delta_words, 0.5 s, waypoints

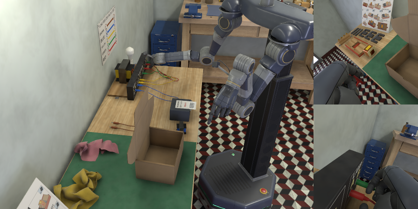R -59 1059 2004, -38 87 31, 15 -27 95, 9, tips 18 30 107, 18 65 108, 6 43 74, -10 41 66, -22 40 59. L 234 783 1043, -19 98 11, 50 0 86, 72, tips 15 12 123, 16 -105 124, 6 -44 74, -10 -40 66, -21 -39 60. Base. Camera 1089, -1 57 82, 100 1 0

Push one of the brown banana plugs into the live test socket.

R right 37 up 95 near 126 tipnear 4 ccw 18 tipright 3 close 1t500500500i500500500m500500500r500499500l501500500 L right 0 close 1t500500500i500500500m500500501r500500501l500500500 B500500500
